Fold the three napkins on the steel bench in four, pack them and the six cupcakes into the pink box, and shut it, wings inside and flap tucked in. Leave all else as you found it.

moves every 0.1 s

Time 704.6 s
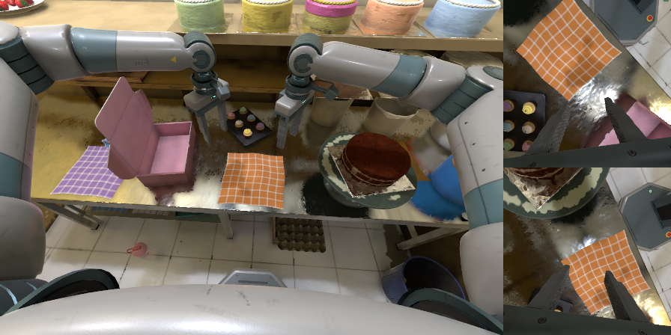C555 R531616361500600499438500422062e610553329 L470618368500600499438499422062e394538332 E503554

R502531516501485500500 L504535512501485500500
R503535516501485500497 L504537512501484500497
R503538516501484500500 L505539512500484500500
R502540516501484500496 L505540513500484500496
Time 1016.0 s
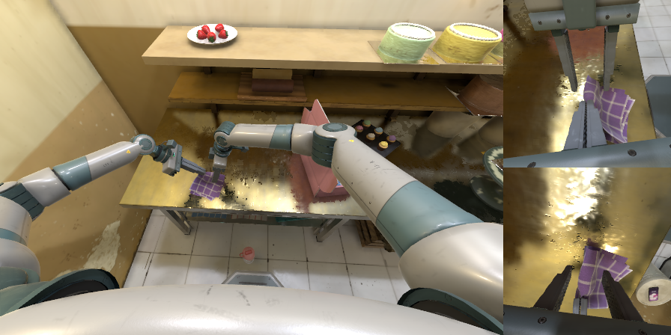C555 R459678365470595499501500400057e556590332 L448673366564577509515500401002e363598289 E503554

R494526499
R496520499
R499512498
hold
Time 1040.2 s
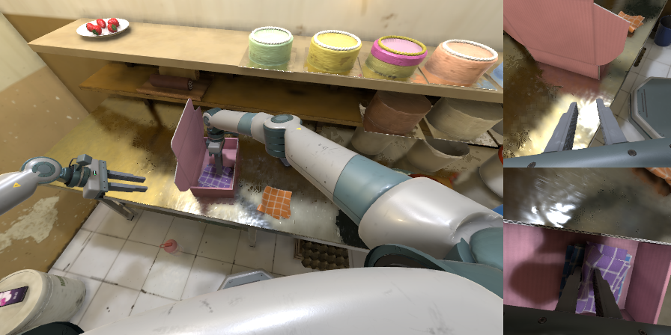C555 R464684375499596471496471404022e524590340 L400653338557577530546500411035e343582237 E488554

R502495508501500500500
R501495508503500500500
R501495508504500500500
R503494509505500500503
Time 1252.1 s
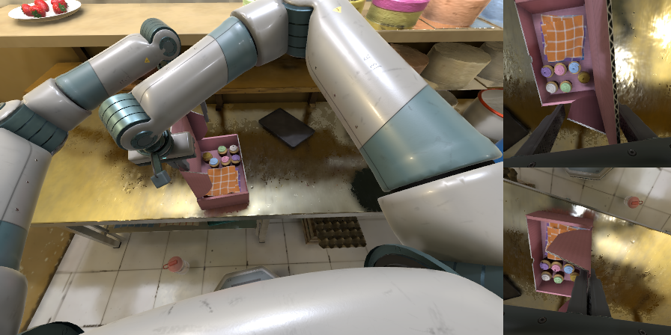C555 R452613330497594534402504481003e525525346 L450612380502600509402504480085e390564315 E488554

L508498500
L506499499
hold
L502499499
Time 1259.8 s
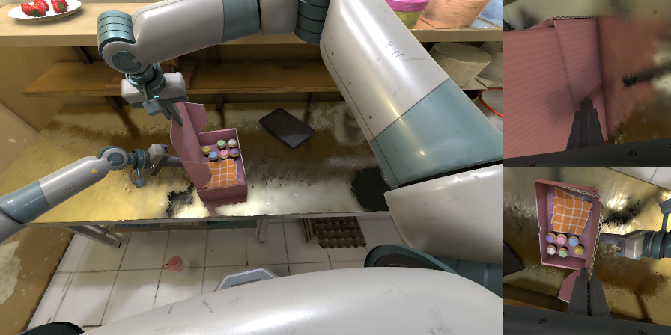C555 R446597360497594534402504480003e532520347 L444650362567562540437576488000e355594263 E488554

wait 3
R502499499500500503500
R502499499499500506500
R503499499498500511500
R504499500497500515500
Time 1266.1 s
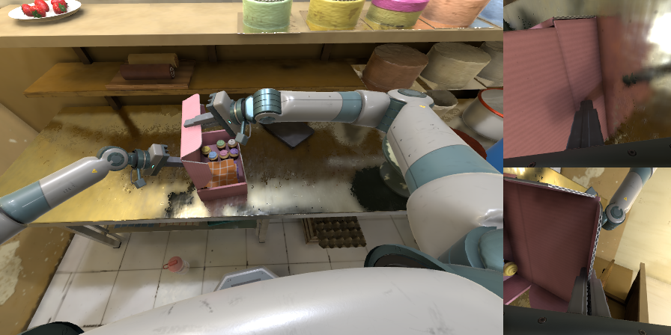C555 R450599361411542517456410491003e596575346 L444650362567562540437576488000e355595263 E488554

R499496498503500485524e483460514
R500497499502500489500
R500497499501500494500
hold
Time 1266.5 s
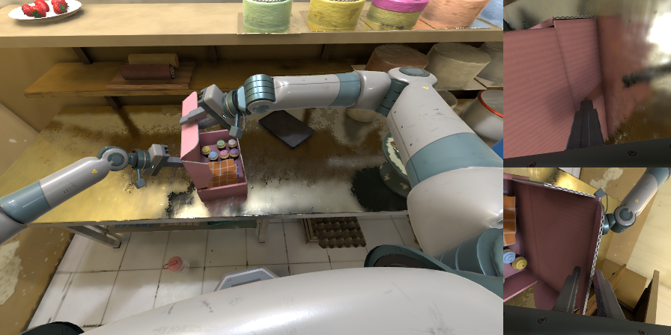C555 R450599361417552518445417489027e591563350 L444650362567562540437576488000e355595263 E488554

hold
hold
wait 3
R506495499
R511491500
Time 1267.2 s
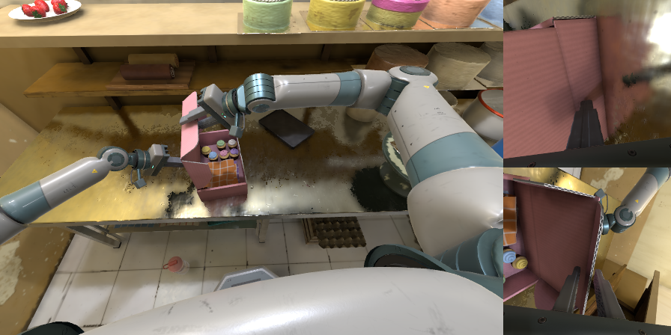C555 R451598361417553518445417489027e591563350 L444650362567562540437576488000e355595263 E488554

R518485502
R522482503
R524481503
R525482503
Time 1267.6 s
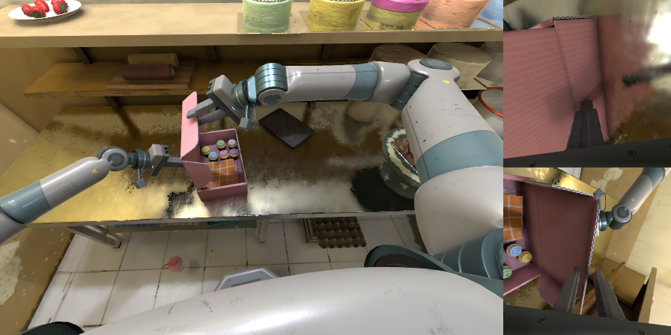C555 R457593362417552518445417489027e598558348 L444650362567562540437576488000e355595263 E488554

R523484503e520481493
R522488503500499500504
R519493503501499499500
R517496504501498499505
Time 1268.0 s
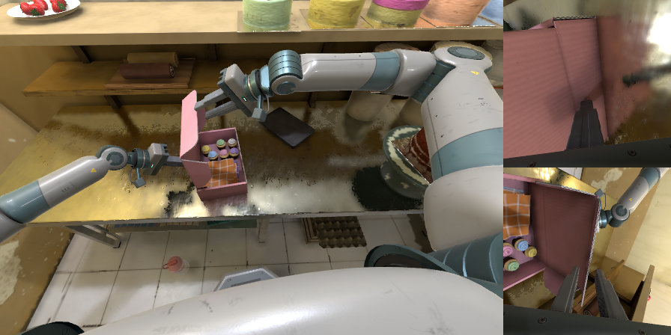C555 R464588364417553518445417489035e605552346 L444649362567562540437576488000e354594263 E488554

R515500504502496497500
R514503505503494496504
R513504505505492495500
R513505506505490494505
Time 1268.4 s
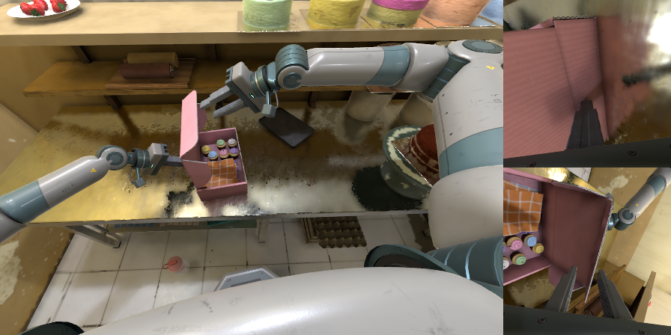C555 R469589366418556514442420481044e608548344 L444649362567562540437576488000e354594263 E488554

R513507506506488492500
R512508507507487491505e495490502
R511509506508485490500e494492503
R511509507508484490504
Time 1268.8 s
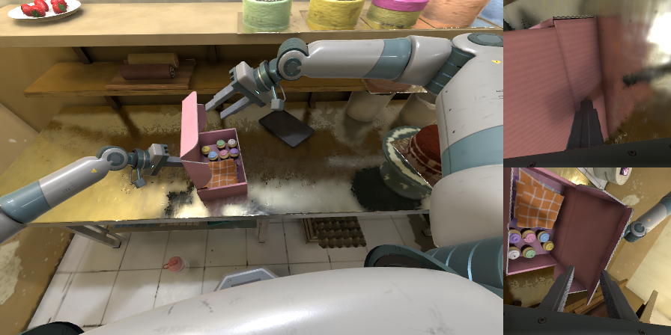C555 R473593369423563507439429466053e608545344 L444650362567562540437576488000e354595263 E488554

R511510507509483489500
R510511507509482489505
R509511506509482488500
R509512506509482488505
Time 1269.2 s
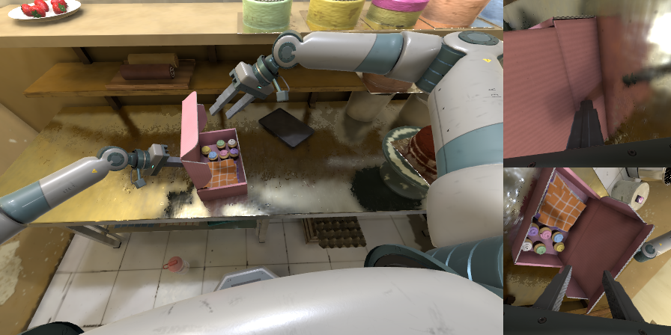C555 R476597371431572498440441447063e604545346 L444650362567562540437576488000e354595263 E488554

R508512507510482488500
R508513507510482488504
R507513507509483489500
R506513507509483489504
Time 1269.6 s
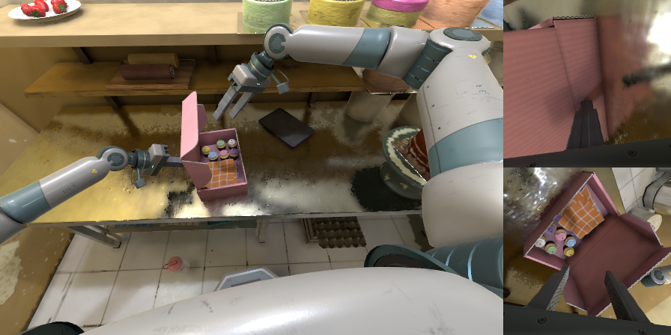C555 R478602374442581493446455429071e598545348 L444650362567562540437576488000e355595263 E488554

R505513507508484490500
R505514507508485490504e478494507
R505516507508486490500
R504518507508485490503
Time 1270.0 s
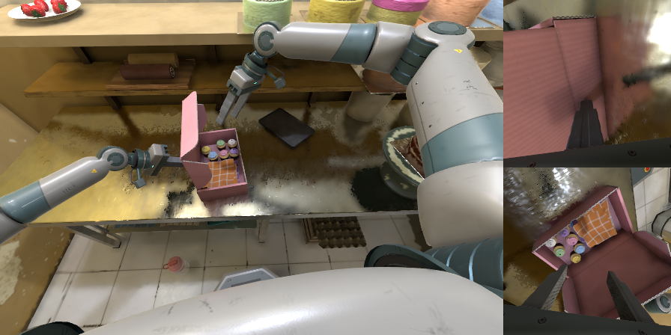C555 R480607377453588492456468416078e591543350 L444650362567562540437576488000e355595263 E488554

R504521507509484490500
R503523508509484489504
R504525508509484489500
R503526508509483489503
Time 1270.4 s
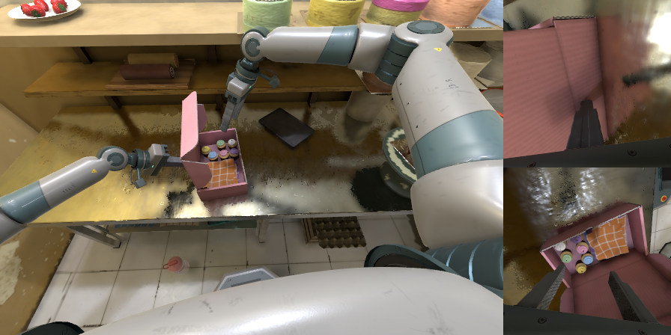C555 R481615380466594493470482406085e584543352 L444650362567562540437576488000e355594263 E488554

R504528507509483489500
R503529507509483489504
R503529507509483489500
R503528508509484489503e472503504
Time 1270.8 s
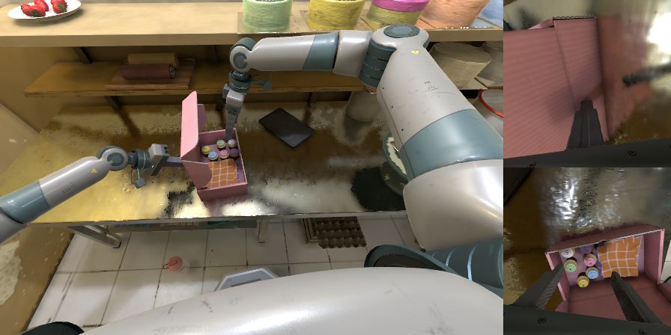C555 R481625382479598497488495401092e575545354 L444650362567562540437576488000e355594263 E488554

R503528507509484490500
R503526507508485490504
R503525506508486491500
R503523506507488492503
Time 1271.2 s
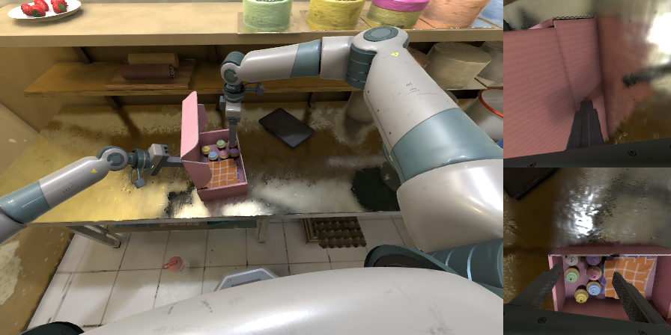C555 R482634385490599504506504400099e568547355 L444650362567562540437576488000e355594263 E488554

R502520505506489493500
R502517504505491494504
R502514503505492495500
R502511502504494496500
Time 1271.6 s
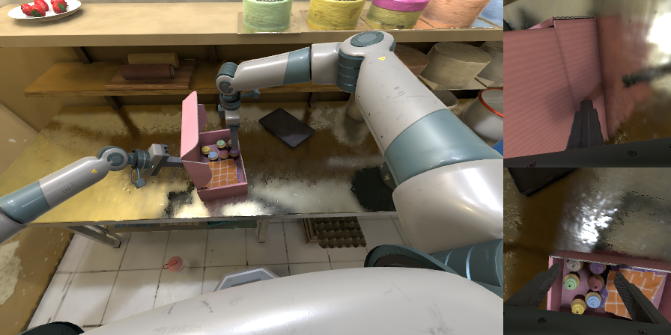C555 R483640387497600509517509402103e563549355 L444650362567562540437576488000e355594263 E488554

hold
R501502500
hold
hold
R502502500
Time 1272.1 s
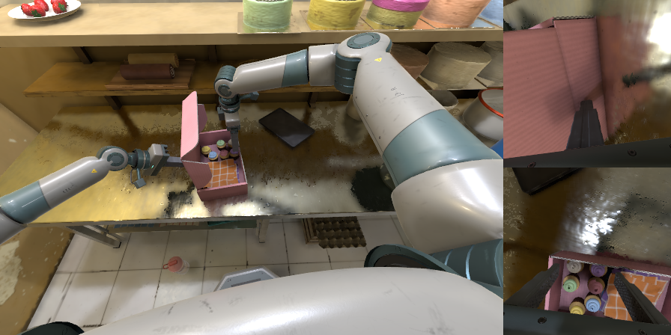C555 R483642387498599510519511402103e562549355 L444650362567562540437576488000e355594263 E488554

R502506500501500500500
R503510500
R502513499502500501500
R502515500e498508500
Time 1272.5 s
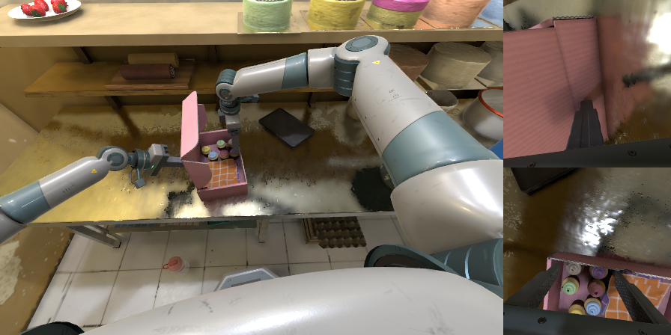C555 R483645387498599511519512403103e562551355 L444650362567562540437576488000e355594263 E488554

R502517500
R501519501500500500500
R500520501
R500518502
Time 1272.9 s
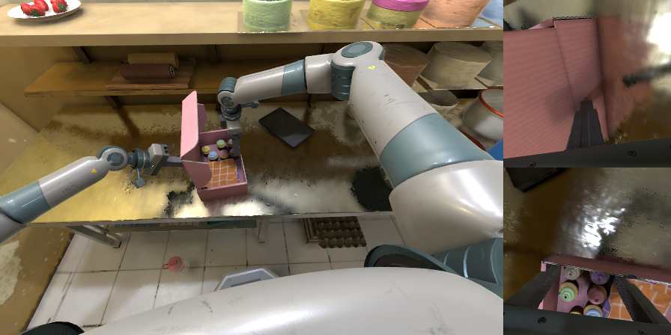C555 R483651388498599512519512403103e561554355 L444650362567562540437576488000e355594263 E488554

R501514501
R501508501
hold
R501500499
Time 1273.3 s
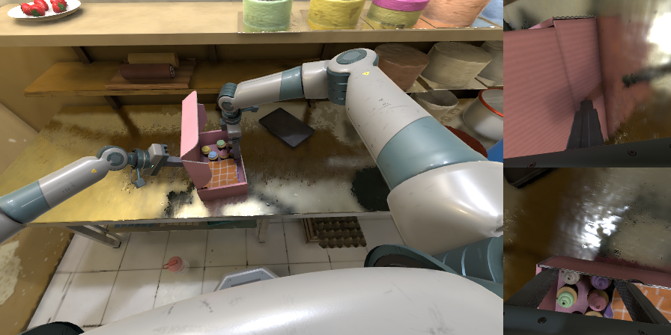C555 R483655389498599512519512403103e560557355 L444650362567562540437576488000e355594263 E488554

hold
hold
hold
R501501500
R501503500
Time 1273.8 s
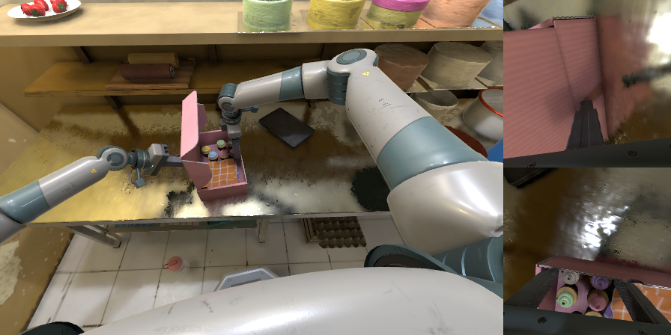C555 R483655388498599512519512403103e560557355 L444650362567562540437576488000e355594263 E488554

R501505500
R501505500
R501504500
hold
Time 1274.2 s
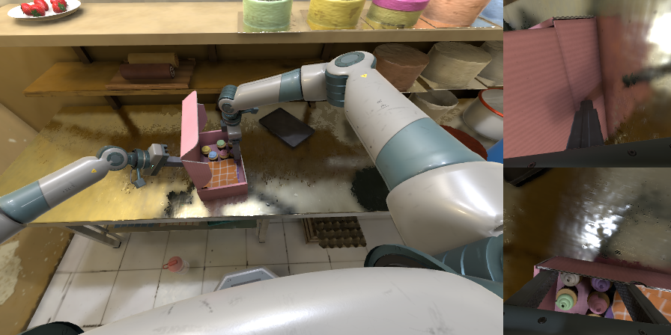C555 R483657389498599512519512403103e560558355 L444650362567562540437576488000e355594263 E488554

hold
hold
R501501499
R501503499
R501504500
